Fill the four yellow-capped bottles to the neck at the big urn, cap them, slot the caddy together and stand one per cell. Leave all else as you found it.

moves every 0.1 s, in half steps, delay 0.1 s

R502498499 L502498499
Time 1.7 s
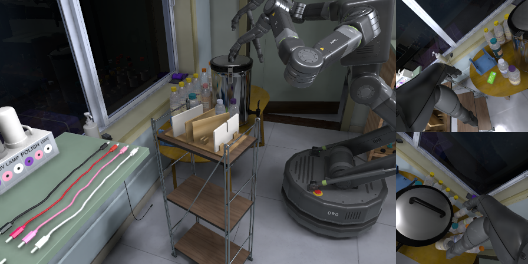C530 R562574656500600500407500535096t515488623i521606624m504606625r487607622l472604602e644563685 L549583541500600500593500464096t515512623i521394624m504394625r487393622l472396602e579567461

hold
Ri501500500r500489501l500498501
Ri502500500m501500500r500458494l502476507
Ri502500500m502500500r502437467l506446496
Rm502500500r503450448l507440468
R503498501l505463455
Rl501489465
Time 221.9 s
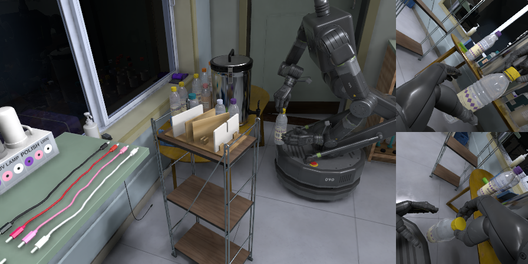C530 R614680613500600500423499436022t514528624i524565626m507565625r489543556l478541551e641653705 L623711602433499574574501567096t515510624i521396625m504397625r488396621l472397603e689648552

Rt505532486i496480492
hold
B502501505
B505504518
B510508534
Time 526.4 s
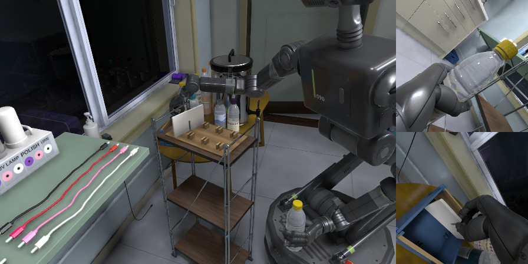C530 R467670591509597522402505520000t517543622i523559622m504557619r490541566l478539559e565625571 L570708430405501532532503595027t516479624i524425628m504449615r488449617l472409608e664648424

hold
hold
R501504497501500497500
R501508497499498494500
R502514499
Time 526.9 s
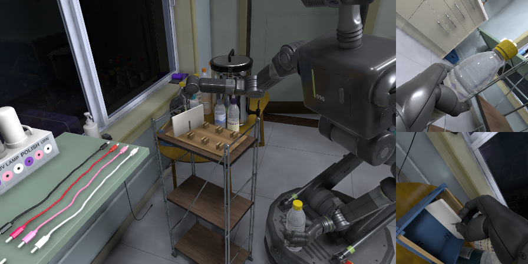C530 R468671591510597522402505520000t517543622i523559622m504557619r490541566l478539559e564625570 L570708430405501532532503595027t516479624i524425628m504449615r488449617l472409608e664648424

R502518499
R502522499
R502522499
R502520499501500502500
R504516498
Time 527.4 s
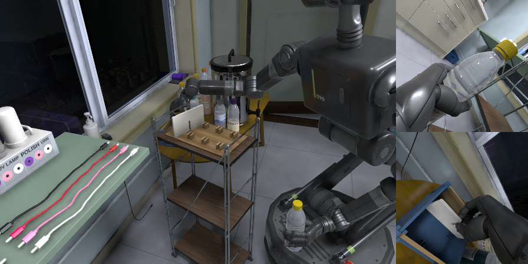C530 R468675591511597522402507520000t517543622i523559622m504557619r490541566l478539559e564626570 L570708430405501532532503595027t516479624i524425628m504449615r488449617l472409608e664648424

R504510498
hold
hold
hold
R499502498499502498500
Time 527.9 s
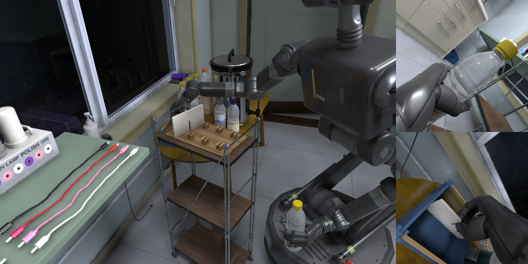C530 R468677591511597522402506519000t517543622i523559622m504557619r490541566l478539559e564627569 L570708430405501532532503595027t516479624i524425628m504449615r488449617l472409608e664648424

R499504498499502494500
R499508498
R500510500
R502512499499500498500
R502512499
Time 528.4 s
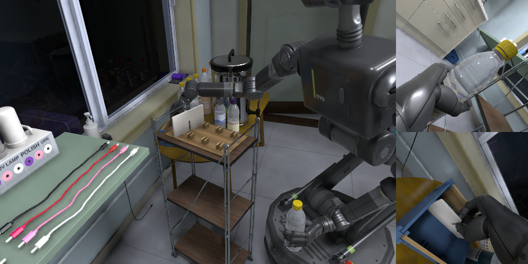C530 R468678591513597522403509520000t517543622i523559622m504557619r490541566l478539559e562626568 L570708430405501532532503595027t516479624i524425628m504449615r488449617l472409608e664648424

R502510499501500502500
R502508499502500504500
hold
R502502499
hold
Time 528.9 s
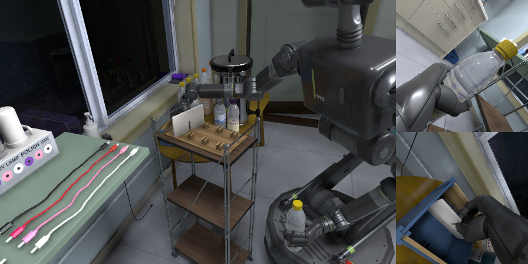C530 R468680591513597522402508520000t517543622i523559622m504557619r490541566l478539559e563627568 L570708430405501532532503595027t516479624i524425628m504449615r488449617l472409608e664648424

hold
R502502499501500506500
R504502498503498510500
R504504498
R502504499
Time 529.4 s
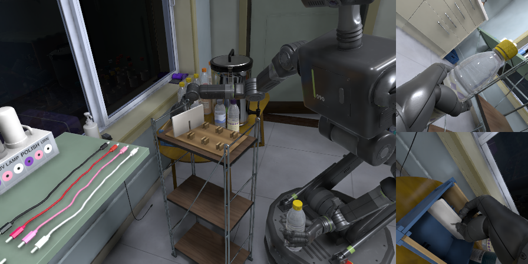C530 R468681591510597522402506520000t517543622i523559622m504557619r490541566l478539559e564628568 L570708430405501532532503595027t516479624i524425628m504449615r488449617l472409608e664648424

R500506500498500496500
R500506500499500494500
R500506500
R501506497499500498500
hold
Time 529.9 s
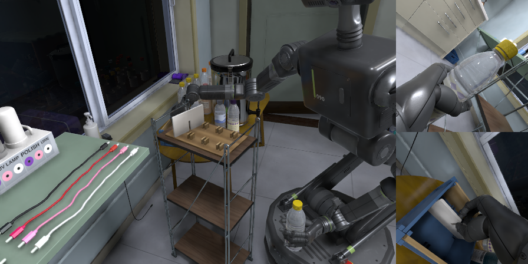C530 R468682591511597523402506519000t517543622i523559622m504557619r490541566l478539559e564628567 L570708430405501532532503595027t516479624i524425628m504449615r488449617l472409608e664648424

hold
hold
R502500499
R502504499
R502508499
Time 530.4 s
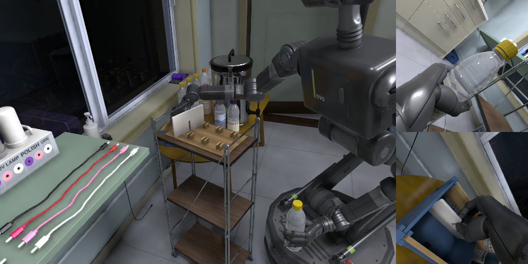C530 R468683591511597522402506519000t517543622i523559622m504557619r490541566l478539559e564628567 L570708430405501532532503595027t516479624i524425628m504449615r488449617l472409608e664648424

R501512497
R502512499
R502512499
R502512499
hold
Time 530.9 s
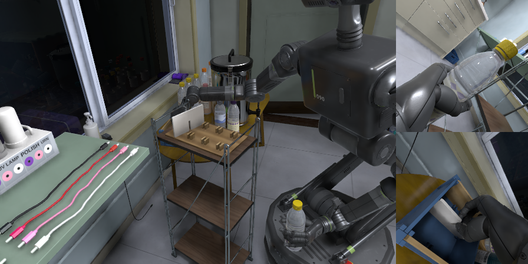C530 R468685591511597522402506519000t517543622i523559622m504557619r490541566l478539559e563629567 L570708430405501532532503595027t516479624i524425628m504449615r488449617l472409608e664648424

hold
hold
Rt501511495i499494498m500496498
Rt500504498i500498499m500499499
R502502499t500499500i500501500m500501500
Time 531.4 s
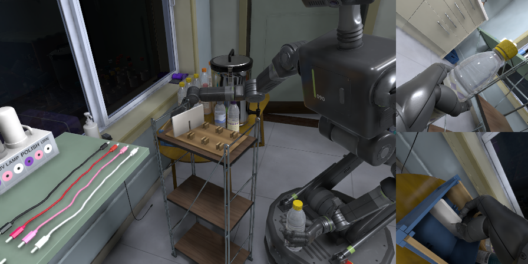C530 R468685591510597522402506519000t517543622i523558622m504557619r490541566l478539559e563629566 L570708430405501532532503595027t516479624i524425628m504449615r488449617l472409608e663648424

R502494499t500499500i500501500
R501480497t500498500i500502500m500502500
R500464496500498500500t500498500i500502500m500502500
R500448491500492500500t500492501i500507501m500507502
R499438485499484498500t499486502i501509502m501510504
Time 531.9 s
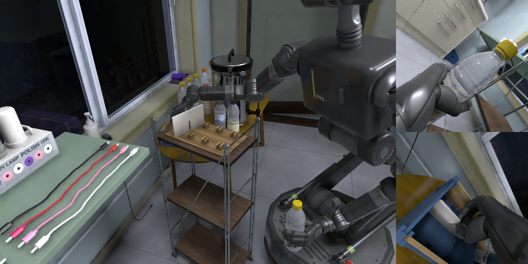C530 R468683590511597522402507519005t517540622i523561622m504559619r490541566l478539559e564628567 L570708430405501532532503595027t516479624i524425628m504449615r488449617l472409608e664648424

R498432479499476498500t498486502i501508502m501509504
R498428474499470498500t498490501m501505503
R498426467499464498500t499495501i500501501m501502502
R499424464498460496500
R497424461498458496500m501501501
